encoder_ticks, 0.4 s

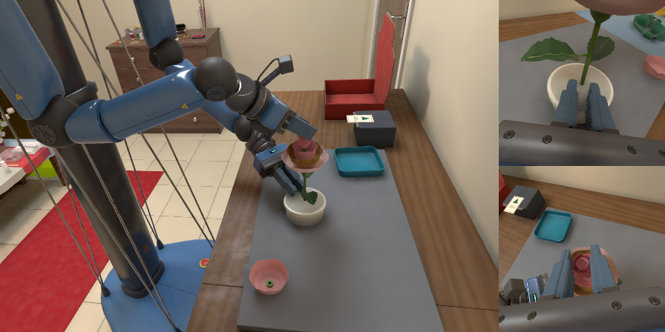R joints -19 0 107 19 -61 155, 539 16 257, 57 51 -64, 67 -74 0, 25. L joints -13 -5 67 102 -21 69, 512 35 77, 76 -54 -36, -58 -82 0, 16. Torso joints 819. Base. Camera 688 -579 599, -35 74 -57, 92 37 -9
1826,2051,3267,2269,1355,3816,25,1901,1993,2814,3206,1805,2832,16,819,0,0,2048

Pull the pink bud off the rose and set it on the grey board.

1828,2061,3302,2262,1311,3830,20,1901,1994,2810,3196,1807,2842,16,818,0,0,2048
